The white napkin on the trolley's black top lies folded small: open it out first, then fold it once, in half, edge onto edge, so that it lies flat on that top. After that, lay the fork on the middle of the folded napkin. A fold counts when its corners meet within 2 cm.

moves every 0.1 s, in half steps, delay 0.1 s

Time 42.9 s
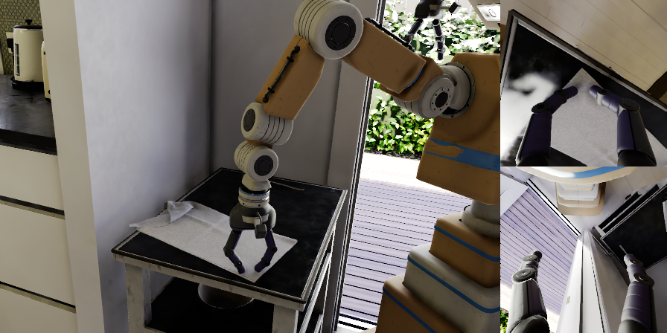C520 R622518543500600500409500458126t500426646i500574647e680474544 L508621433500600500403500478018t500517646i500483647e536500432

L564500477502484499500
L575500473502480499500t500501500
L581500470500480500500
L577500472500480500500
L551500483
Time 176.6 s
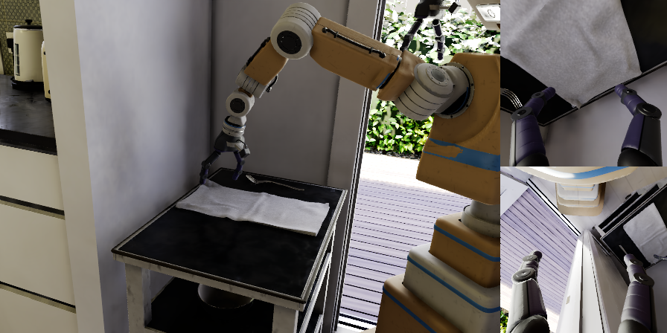C520 R622518543500600500409500458126t500426646i500574647e681474544 L485608525478597514423492437094t500558646i500447647e528504480

L472506531515468505500t500502500i500505500
L474506531515466505500i500505500
L473508529515466505500i500505500
L475508528513470505500i500505500
L485502517508482503500i500505500
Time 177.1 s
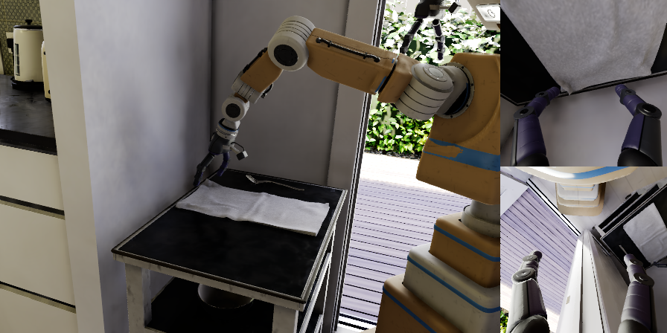C520 R622518543500600500409500458126t500426646i500574647e681474544 L477611534470594518446499416088t500559647i500454647e527511485

Li500505500
Li500505500
Li500505500
Li500505500
Li500505500
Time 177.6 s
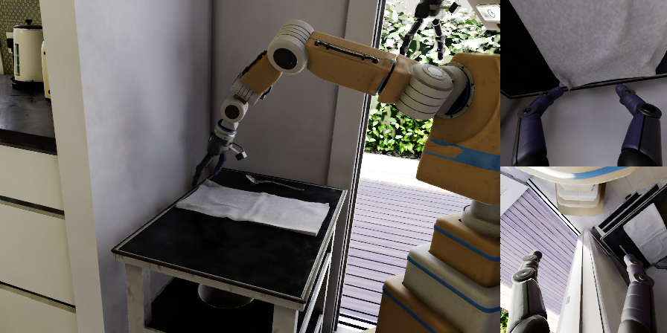C520 R622518543500600500409500458126t500426646i500574647e681474544 L475612535468593519451500413082t500559646i500461647e527513486

Li500505500
Li500505500
Li500505500
R504500498 Li500505500
R504504498 L502494499i500505500
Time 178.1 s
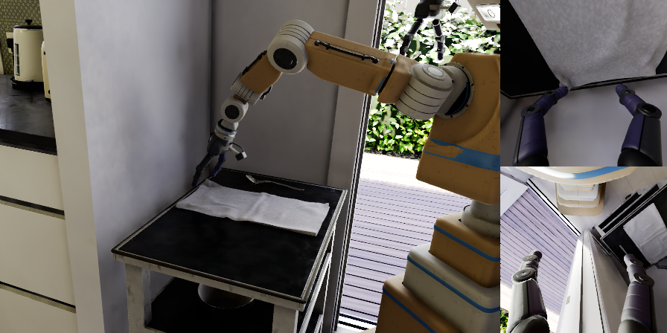C520 R622518543500600500409500458126t500426646i500574647e681474544 L475612535468593519450500413075t500559646i500468647e527513486

R504510500e495514504 Li500505500e501506502
R504516500e495522504 Li500505500e502508499
R504522500e496530506 L504496498i500505500e501510497
R504524498e496532506 Li500505500e503510497
R504530498e496536506 Li500505500e502514495
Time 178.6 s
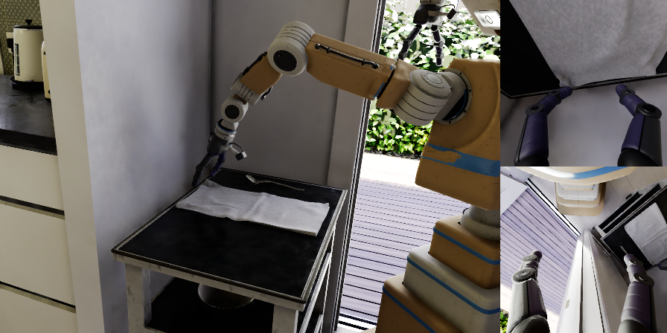C520 R622522544500600500409500458126t500426646i500574647e680477544 L475611535468593519450500413068t500559646i500475647e527514486

R504534498e496540506 Li500505500e502516495
R504538498e496544506 Li500505500e502518495
R504542498e494546507 Li500505500e504520494
R504540498e494544507 Li500505500e505518496
R504540498e496542506 Li500505500e505520496
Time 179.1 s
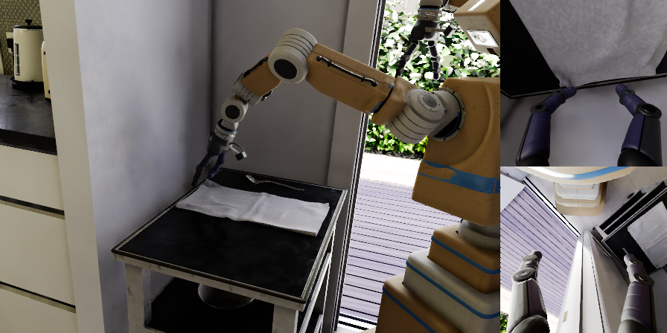C520 R622533544500600500409500458126t500426646i500574647e680487544 L475611535468593519450500413061t500559646i500482647e528517483

R504540498e496544506 Li500505500e505522496
R504540498e497546508 Li500505500e506522498
R504536498e497542508 Li500505500e506520500
R504530498e497536508 Li500505500e504518500
R506524498e496530506 Li500505500e503518501
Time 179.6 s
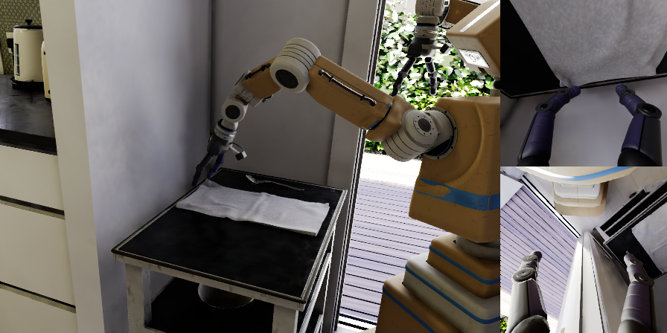C520 R622543544500600500409500458126t500426646i500574647e680497545 L475611535468593519450500413054t500559646i500488647e529522481

R504520498e496524506 L504498498i500505500e502516504
R504516498e495518504 Li500506500e502512504
R504510498e495514504 L502500499t500488500i500505498
L502498499i500503500
Lt500489500i500501500
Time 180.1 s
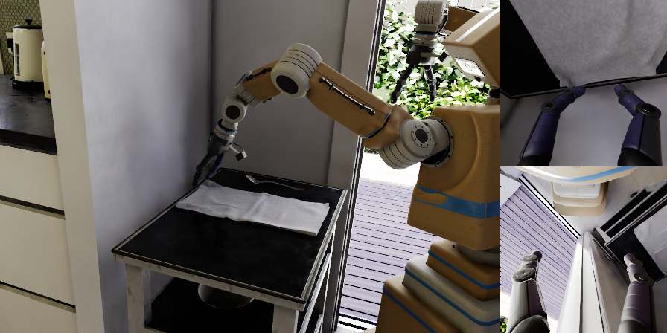C520 R622548543500600500409500458126t500426646i500574647e680502545 L475612535468593519450500413042t500554647i500496646e530525480

Lt500493500
Lt500495500
Lt500496500
Lt500496500
Lt500495500
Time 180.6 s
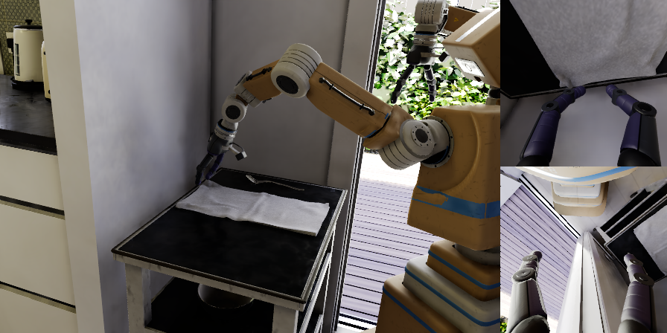C520 R622548543500600500409500458126t500426646i500574647e680502545 L475611535468593519450500413031t500543646i500496647e530525480

hold
Lt500495500
Lt500495500
Lt500495500
Lt500494500
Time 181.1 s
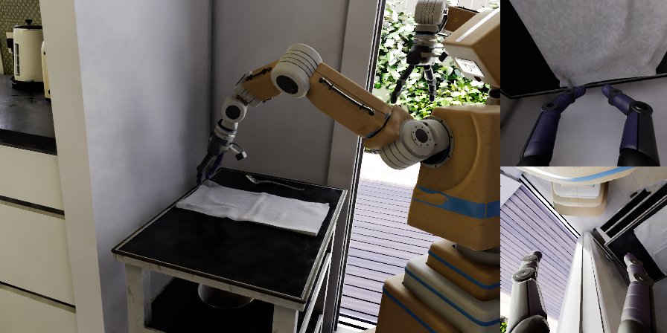C520 R622548543500600500409500458126t500426646i500574647e680502545 L475612535468593519450500413024t500536647i500496647e530525480

Lt500494500
Lt500494500
Lt500494500
Lt500494500
Lt500494500
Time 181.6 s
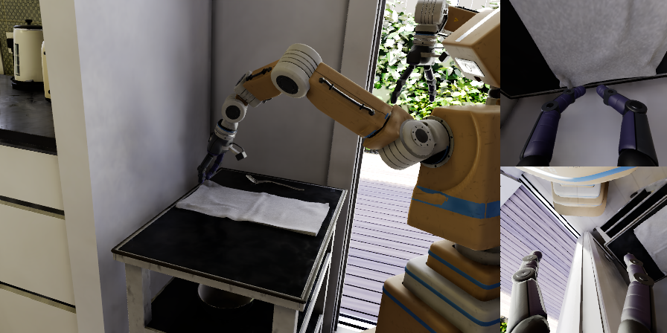C520 R622548543500600500409500458126t500426646i500574647e680502545 L475612535468593519450500413015t500528647i500496647e530525480

Lt500494500
Lt500494500
Lt500494500
Lt500494500
Lt500494500
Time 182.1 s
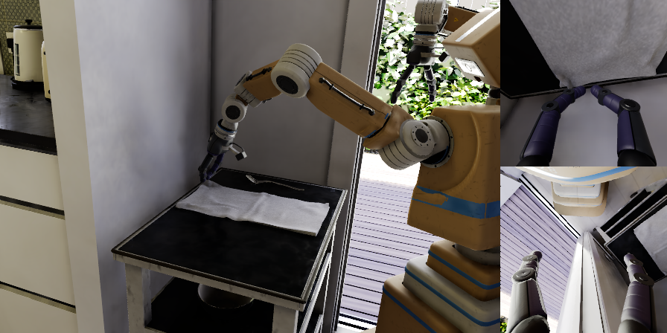C520 R622548543500600500409500458126t500426646i500574647e680502545 L475612535468593519450500413006t500518647i500496647e530525480

L500504504t500494500
L495518513t500494500
L492528523501500502500t500494499
L494528526t500494499
L495520530t500498499i500501499
